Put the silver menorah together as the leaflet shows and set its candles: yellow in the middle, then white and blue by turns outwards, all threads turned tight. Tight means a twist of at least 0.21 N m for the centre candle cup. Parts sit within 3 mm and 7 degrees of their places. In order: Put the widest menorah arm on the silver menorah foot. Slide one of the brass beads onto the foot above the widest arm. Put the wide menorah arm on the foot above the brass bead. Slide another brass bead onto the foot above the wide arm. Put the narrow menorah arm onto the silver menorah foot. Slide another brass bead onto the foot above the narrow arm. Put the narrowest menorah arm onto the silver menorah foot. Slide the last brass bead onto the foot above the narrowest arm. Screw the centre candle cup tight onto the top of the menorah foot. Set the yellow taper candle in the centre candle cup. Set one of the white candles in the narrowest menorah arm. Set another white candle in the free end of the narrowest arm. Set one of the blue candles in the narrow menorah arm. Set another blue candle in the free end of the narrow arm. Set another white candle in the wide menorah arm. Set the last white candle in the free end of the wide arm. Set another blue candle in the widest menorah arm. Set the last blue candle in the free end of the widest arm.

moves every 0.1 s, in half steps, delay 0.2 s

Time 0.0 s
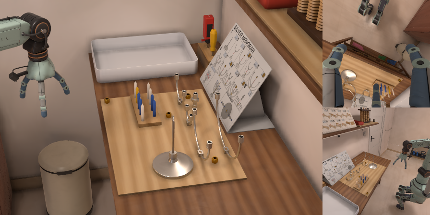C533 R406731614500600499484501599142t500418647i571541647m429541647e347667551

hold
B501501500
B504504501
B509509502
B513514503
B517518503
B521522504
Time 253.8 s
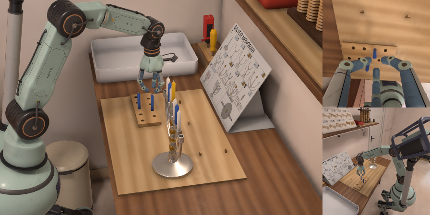C533 R490772698499600499475499403026t500479647i518511647m482510647e424678652

R500540500
R500524500
hold
hold
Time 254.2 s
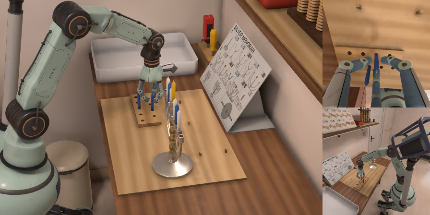C533 R490783699499600499474499403026t500479647i518511647m482510647e427680655

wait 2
R500500498
Rt500505500i495497500m505497500
hold
Rt500505500i495497500m506497500
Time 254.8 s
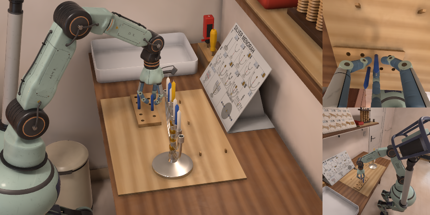C533 R490784698500600499475499403026t500479647i518511647m482510647e428680655

Rt500505500i495497500m506497500
Rt500505500i495497500m506497500
Rt500505500i495497499m506496499
Rt500501499i498498498m503498498
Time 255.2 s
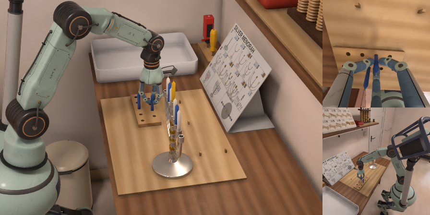C533 R490784698500600499475499403011t500486647i512507647m489507648e428680655

Rt500505497i493496496m508495495
Rt500509495i488493493m512493492
Rt500512494i486492492m514492491
hold
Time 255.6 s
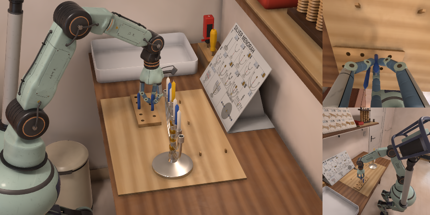C533 R490784698500600499475499403008t500487647i511506647m491505647e428680655

hold
R500480500t500510495
R500458498
R496442491500502500500
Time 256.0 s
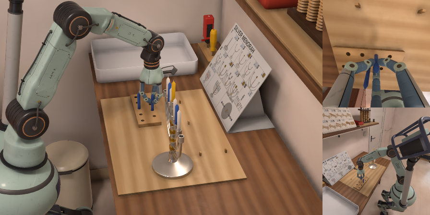C533 R490784698499600499475499403007t500488646i510506647m491505647e428680655

R493434477500506500500
R488428455500510500500
R484426436500512500500
R483428422500512502500
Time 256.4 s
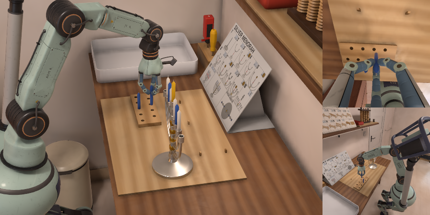C533 R489771695500600500472500404007t500488646i510506647m491505647e423677651

R484434415498512502500
R487438413498512500500
R489440412498512500500
R493442411498512500500
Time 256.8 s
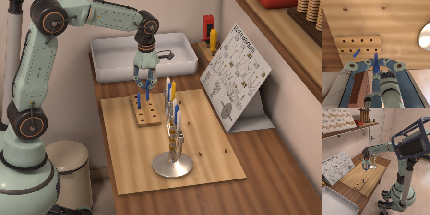C533 R486756678500600500463500407007t500488646i510506647m491505647e412671642

R497444411498512500500
R501444410498512500500
R505446409498512500500
R511446408498512500500
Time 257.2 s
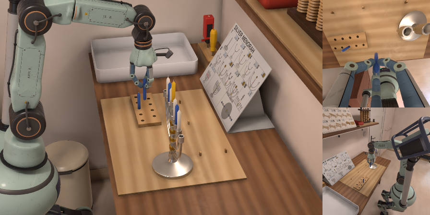C533 R484743659500600500455500411007t500488646i510506646m491505647e402668637

R513448409498512500500
R517448408498512500500
R523448407498512500500
R528450410498512500500
